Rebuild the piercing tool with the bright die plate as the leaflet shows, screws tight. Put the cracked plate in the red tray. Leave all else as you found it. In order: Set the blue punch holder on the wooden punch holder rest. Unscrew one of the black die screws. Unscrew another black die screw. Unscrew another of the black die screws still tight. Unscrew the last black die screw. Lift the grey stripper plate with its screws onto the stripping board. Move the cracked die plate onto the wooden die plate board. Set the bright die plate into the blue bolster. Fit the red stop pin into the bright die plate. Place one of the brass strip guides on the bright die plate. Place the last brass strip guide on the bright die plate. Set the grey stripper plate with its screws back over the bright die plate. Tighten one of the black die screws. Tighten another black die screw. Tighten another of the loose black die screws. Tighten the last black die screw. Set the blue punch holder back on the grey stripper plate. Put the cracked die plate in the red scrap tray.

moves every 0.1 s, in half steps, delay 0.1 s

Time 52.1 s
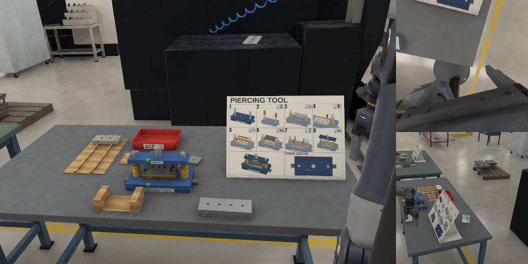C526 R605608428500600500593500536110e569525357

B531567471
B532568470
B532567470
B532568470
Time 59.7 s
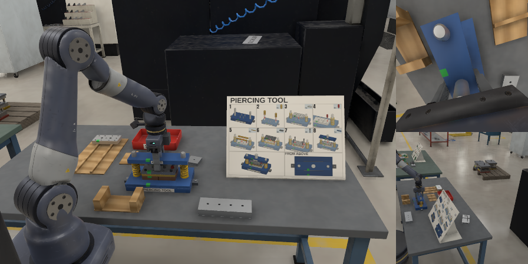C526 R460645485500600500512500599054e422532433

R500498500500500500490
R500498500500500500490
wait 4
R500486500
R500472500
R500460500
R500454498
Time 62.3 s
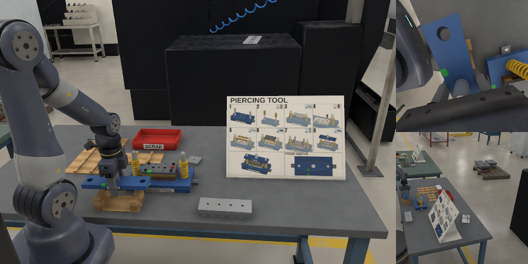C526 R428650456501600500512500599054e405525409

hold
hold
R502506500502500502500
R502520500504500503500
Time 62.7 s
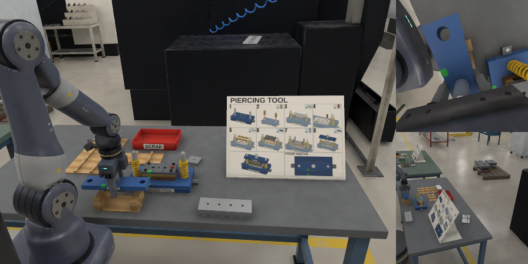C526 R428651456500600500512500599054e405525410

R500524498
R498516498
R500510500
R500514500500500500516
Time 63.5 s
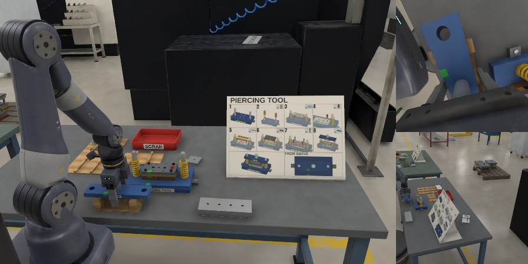C526 R428658456500600501512499599070e409526418

hold
R500478498
R500456500
R500442500
R502436500500502502500
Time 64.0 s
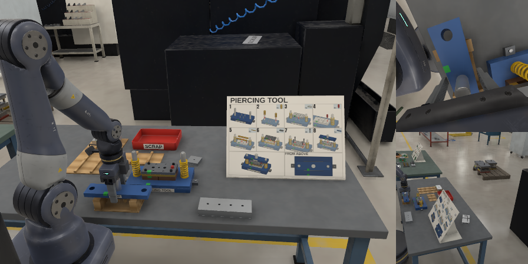C526 R428650456500600501512499599070e405525410

R505426505500516502500
R510424514500532500460
R515442518498546500460
R517468523498554500460
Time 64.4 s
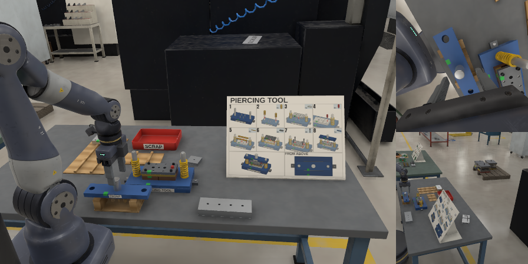C526 R430635458500600501533499594057e399525399

R519488525500558500463
R519498523500560500500
R519502523500558502500
R519502523500558500500
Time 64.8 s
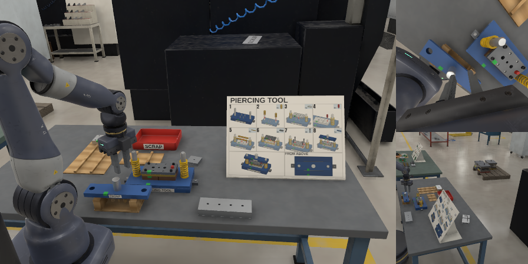C526 R434634463500600501570499571021e402525404

R519504523500558500500
R519504523500558500500
R519504523500558500500
R517504523500558500500
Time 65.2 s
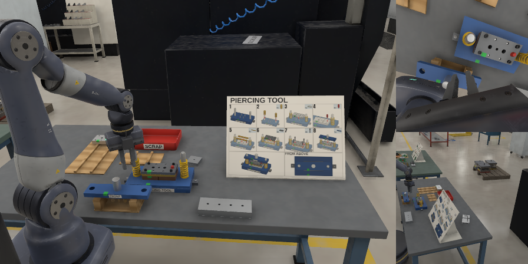C526 R438635468500600501594499535020e405525410

R517504523500558500500
R517504523500558500500
R519504523500558500500
R519504523500558500500
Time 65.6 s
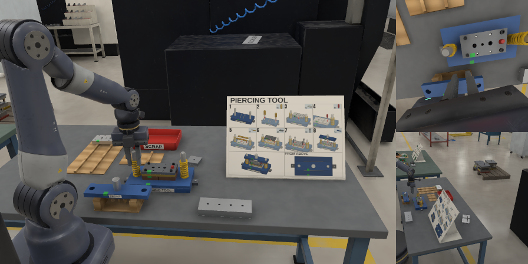C526 R442636473500600501600500492020e409526415

R519504523500558502500
R517504523500558502500
R517508523500558500500
R515512520500554500500
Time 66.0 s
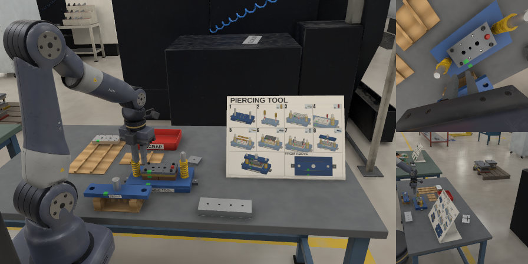C526 R446637478500600501587500450020e412527421

R512522514500540500500
R507530507500524500500
R504522503
hold
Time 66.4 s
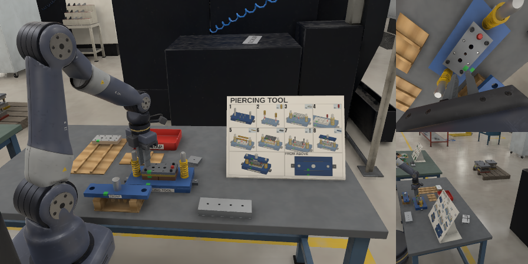C526 R448642481500600500574501433020e415529426

hold
R500498500
R500500500
R498508500
R498518500500500498500
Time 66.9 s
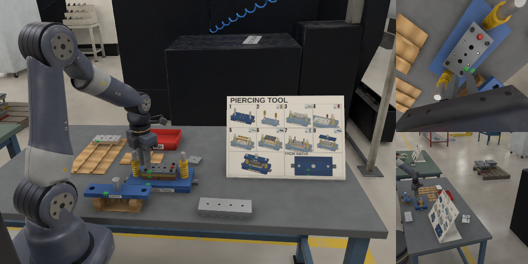C526 R448643481500600501575501433020e415529426

R498522500
R500518500
R500510500
hold
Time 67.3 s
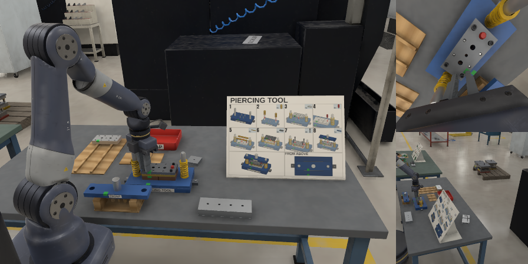C526 R447647481501600501575500433020e416530429

hold
R500498500500500500480
hold
hold
hold
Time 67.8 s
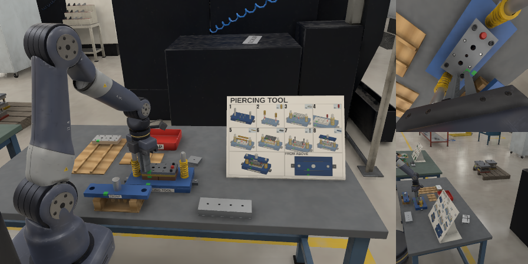C526 R447647481501600501575500433010e416530429

R500500500500494500500
R500500500500466500500
R500500500500436500500
R500500500500422500500
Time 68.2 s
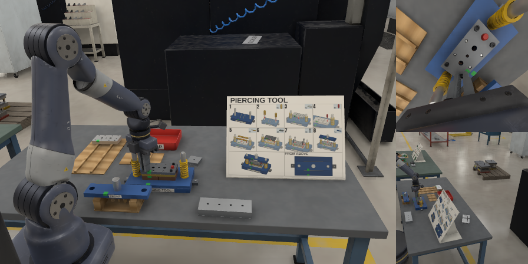C526 R447647481501600500585500447009e416530429

R500500500500426500510
R500500500500452500505
hold
hold
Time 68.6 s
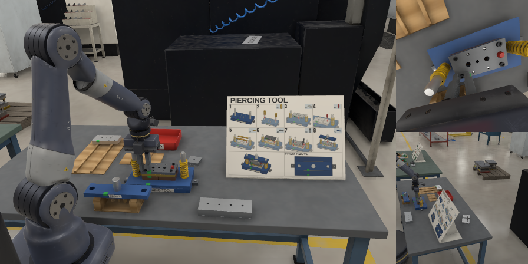C526 R447647481501600501599500488014e416530429

hold
hold
R510500487
R513498478
R494498483
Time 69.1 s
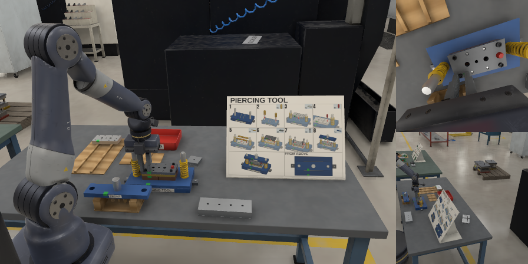C526 R448647479500600501599500488016e417529428

R478498497
R479500519
R492500537
R510500530
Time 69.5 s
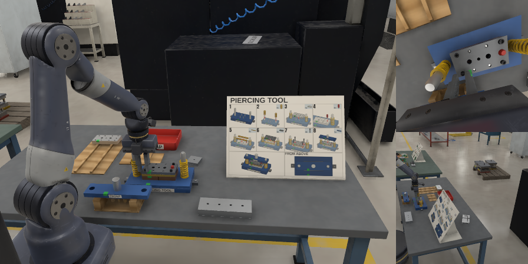C526 R447647482501600500599499488017e416530429

R525500508
R521500479
R508500463
R491500468
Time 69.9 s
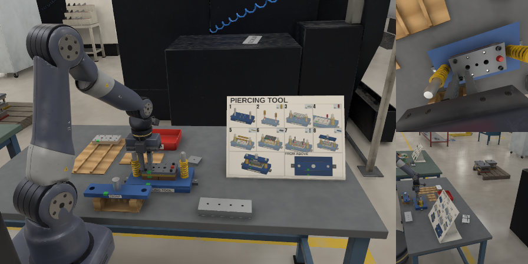C526 R448647480500600501599500488017e417530428

R475500490
R477500519
R492498539
R510500530
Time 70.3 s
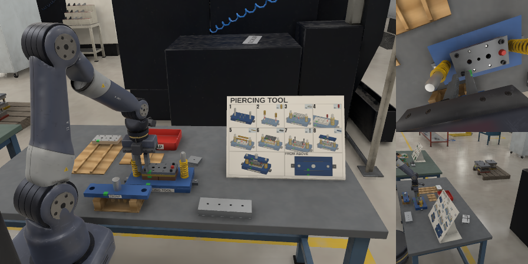C526 R447647482502600500599498488017e416530429

R523500507
R521500479
R508498461
R491498468
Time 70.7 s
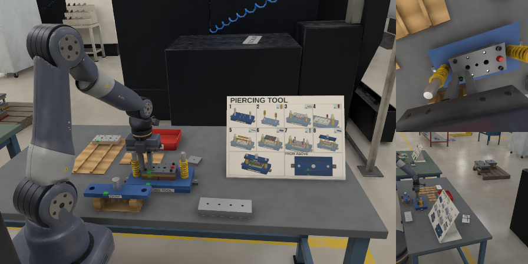C526 R448647480500600501599500488017e417530428

R475498490
R477498521
R492500539
R510500530
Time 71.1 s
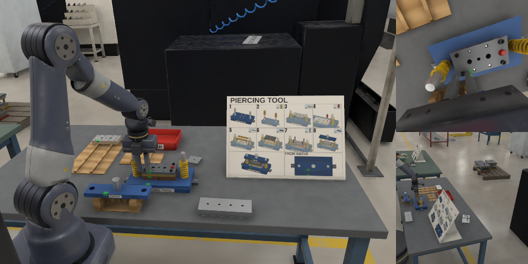C526 R447647481501600500599499488017e415529428

R523500507
R521500479
R508500461
R491500466
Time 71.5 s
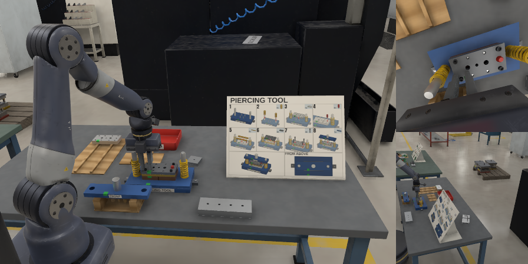C526 R448647480500600501599500488016e417530428

R475500490
R477500521
R492498539
R510500530
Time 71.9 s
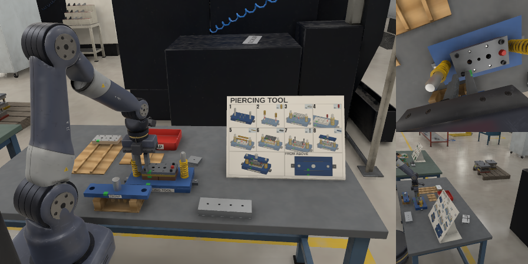C526 R447647482501600500599499488017e416530429

R525500506
R522500477
R508498461
R491498468
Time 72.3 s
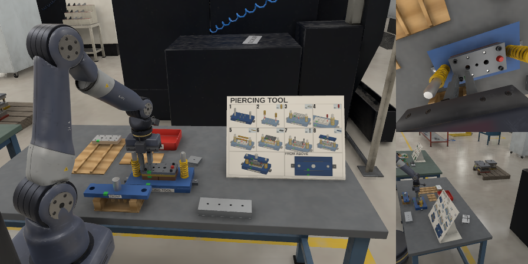C526 R448647480500600501599500488017e417530428

R475498492
R477500521
R492500537
R510500530
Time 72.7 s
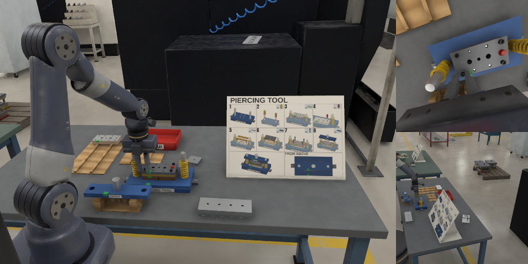C526 R447647481501600500599499488017e416529428

R525500508
R521500479
R508498461
R491498466
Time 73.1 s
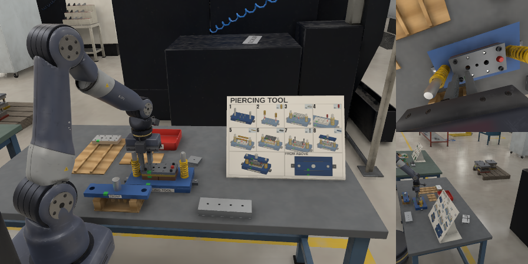C526 R448647481500600501599500488017e417530430

R475498490
R477500521
R492500539
R510500530
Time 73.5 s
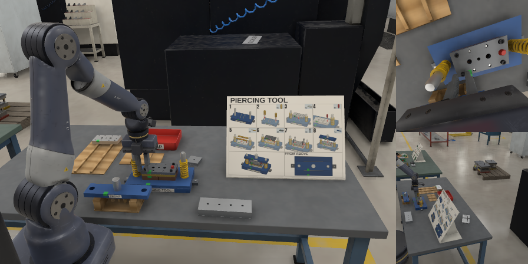C526 R447647482501600500599499488017e416530429

R525500508
R521500479
R508498461
R491498468
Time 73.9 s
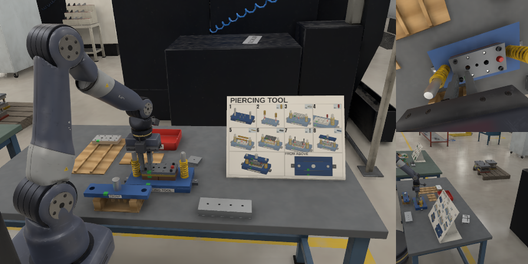C526 R448647480500600501599500488017e417530428

R475498490
R477500519
R490500537
R510500530
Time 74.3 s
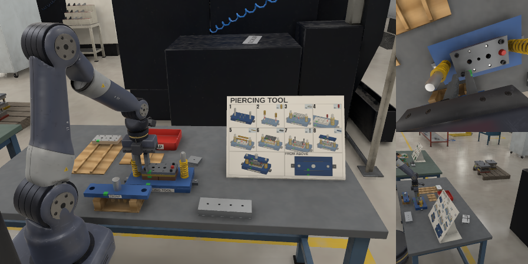C526 R447647482502600500599498488017e416530429

R525500508
R521500479
R508498461
R490498470
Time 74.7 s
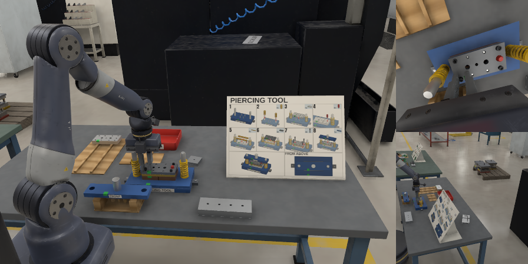C526 R448647479500600500599500488017e417530428

R475498494
R477500521
R490500537500500500504
R502500529
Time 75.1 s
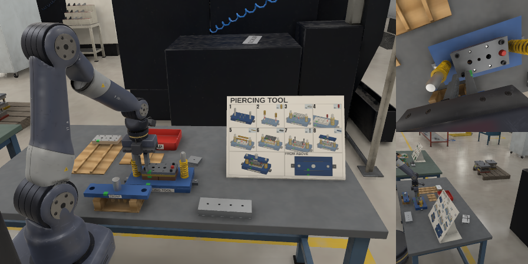C526 R446647482501600500599499488021e416530429

R513500510
R512500500
hold
hold
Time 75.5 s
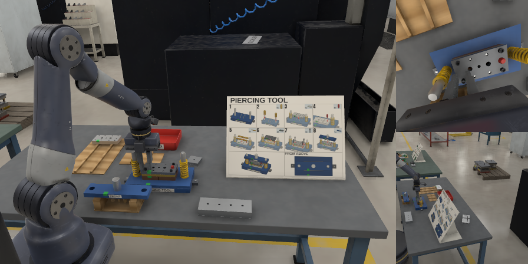C526 R448647484501600501599500488020e417530431

hold
R500482500500504500500
R499466504500510500500
R501472510500524500500
R501490518500540500500
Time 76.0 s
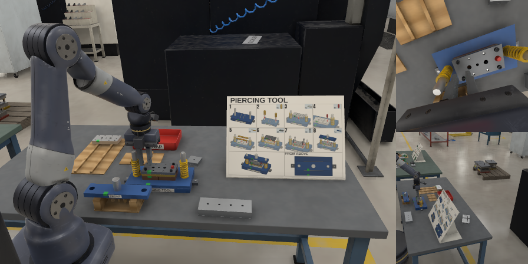C526 R448642485501600501598499479020e416529429

R502500525500550500500
R504502525500556500500
R505504523500552500500
R501508518500544500500
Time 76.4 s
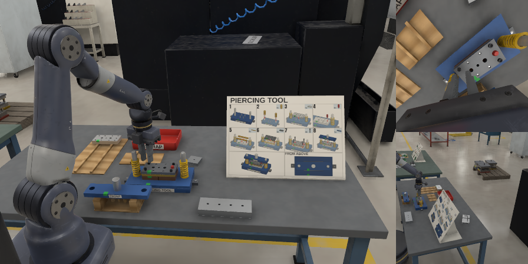C526 R449643490501600500582499443020e417531433

R500518512500526500500
R501526504500512500480
R500518500
R500506498
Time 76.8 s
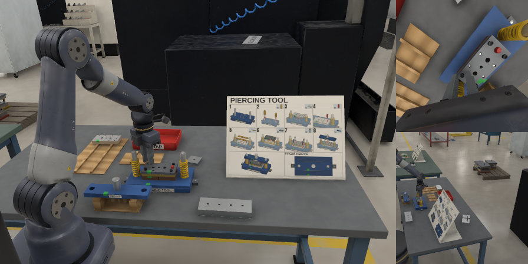C526 R449647492501600500574499433020e419533436

hold
hold
hold
hold
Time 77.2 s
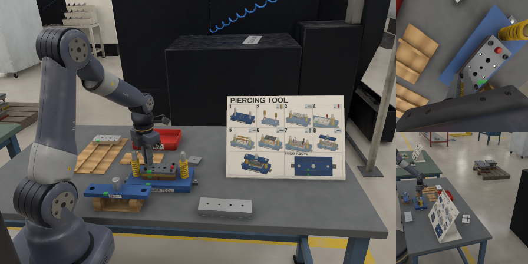C526 R449647492501600500574499433009e419533436

hold
R500500500500494500500
R500500500500466500500
R500500500500436500500
R500500500500420500500
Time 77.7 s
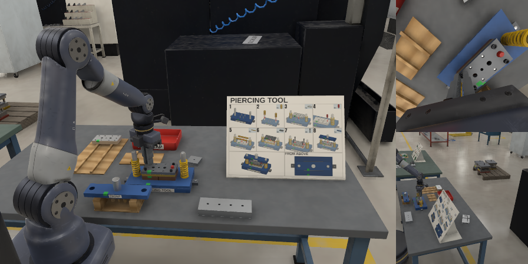C526 R449647492501600500588499453009e419533436

R500500500500424500510
R500500500500452500505
hold
hold
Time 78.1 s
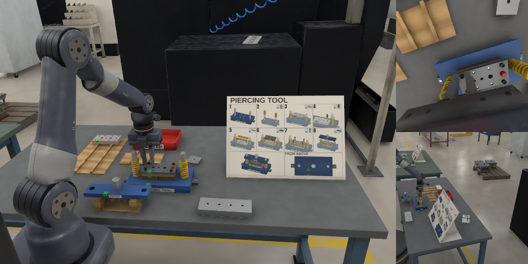C526 R449647492501600500599499488014e419533436

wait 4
R500498498
hold
hold
hold
R510498487
R513498478
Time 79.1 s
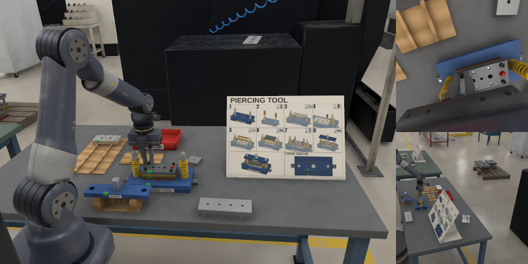C526 R449647491501600500599499488015e419532436

R494500483
R478500497500500500500
R479500521
R492498537
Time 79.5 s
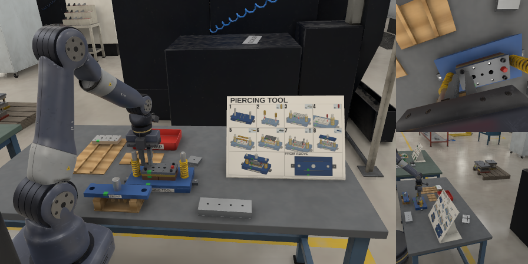C526 R448647490501600500599499488017e418532435

R510500530
R525500508
R523500479
R508500461
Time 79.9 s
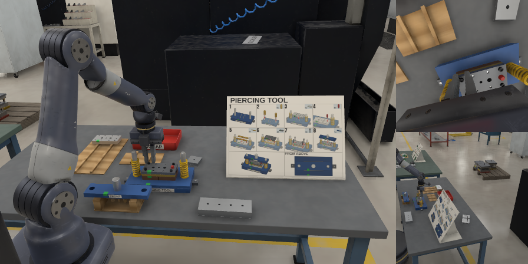C526 R450647493500600500599500488017e420533437

R489500466
R475500488
R477500521
R492500539
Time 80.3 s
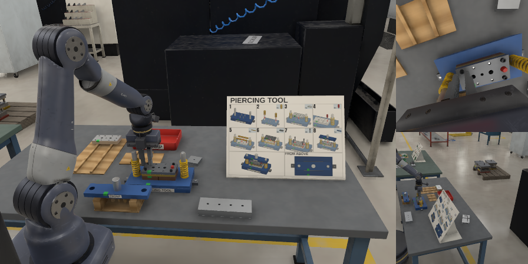C526 R448647489501600500599499488017e418532434

R510500530
R525500508
R523500479
R508500461
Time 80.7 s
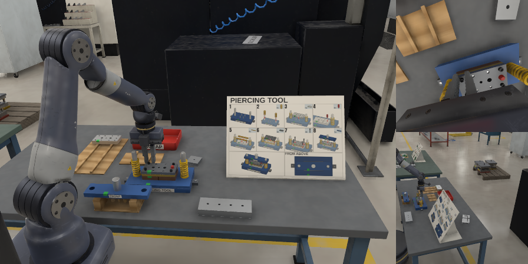C526 R450647493500600500599500488017e420533437

R489500468
R475498490
R479500519
R492500537
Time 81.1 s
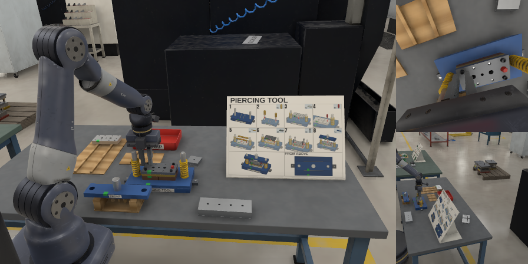C526 R448647490501600500599499488017e418532435

R509500532
R523500507
R522498477
R508498461
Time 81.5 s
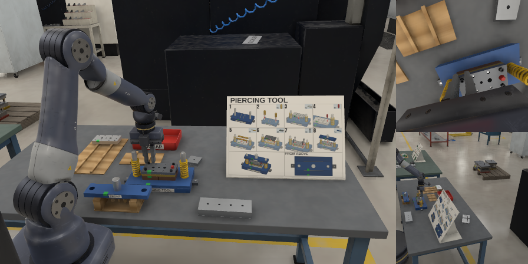C526 R450647493500600500599500488017e420533437

R491498468
R475498490
R477500519
R492500537
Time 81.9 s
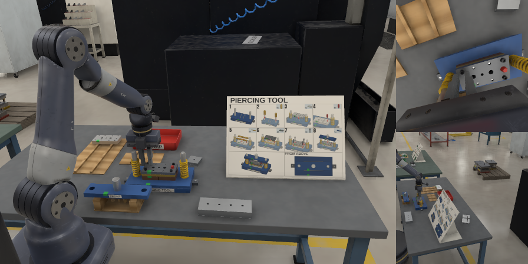C526 R448647489501600500599499488017e418532434

R510500530
R523500507
R521500479
R508500461
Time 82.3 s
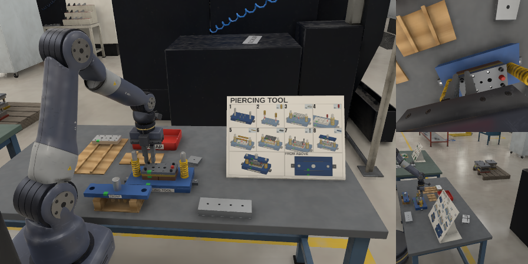C526 R450647493500600500599500488017e420533437

R491498468
R475498490
R477500519
R490500537
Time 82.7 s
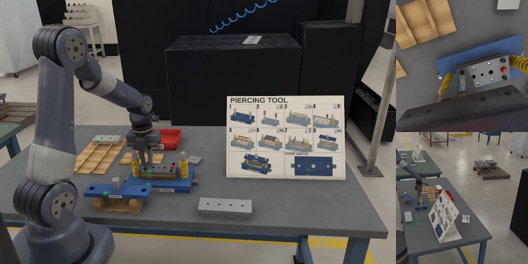C526 R448647490501600500599499488017e418532435

R510500530
R525500508
R521500479
R508500461
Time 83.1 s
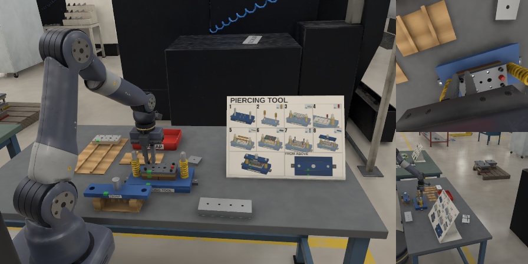C526 R450647493500600500599500488017e420533437

R489498466
R475498488
R479500521
R492500539
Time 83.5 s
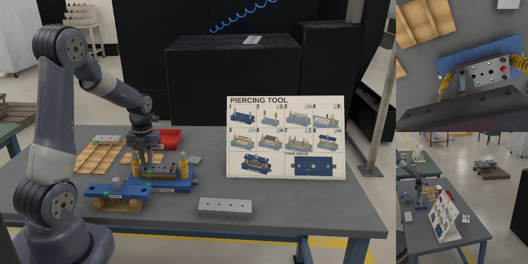C526 R448647490501600500599499488017e418532435

R509500532
R523500507
R522500477
R508500461
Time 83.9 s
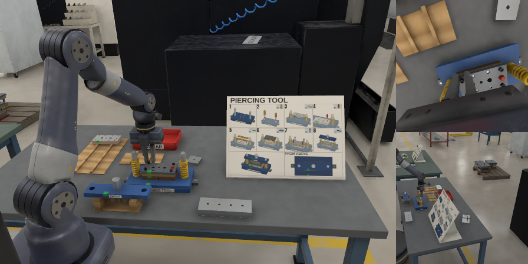C526 R450647493500600500599500488017e420533437

R491498466
R475498490
R477500519
R492500537
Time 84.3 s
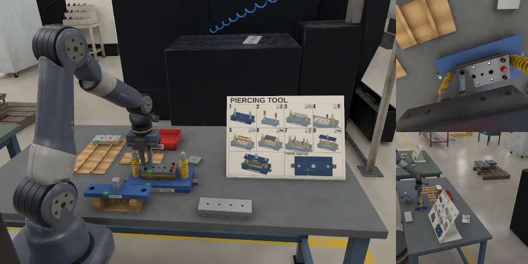C526 R448647490501600500599499488017e418532435

R509500532
R525500508
R524500477
R506500460
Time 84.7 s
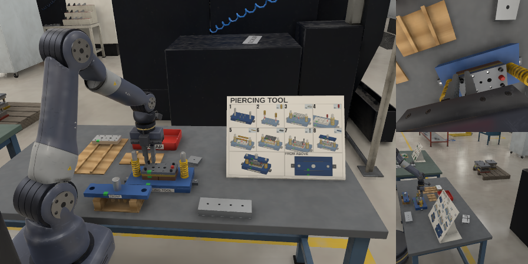C526 R450647493500600500599500488017e420533437

R488498470
R475498492
R477500521
R490500537500500500504
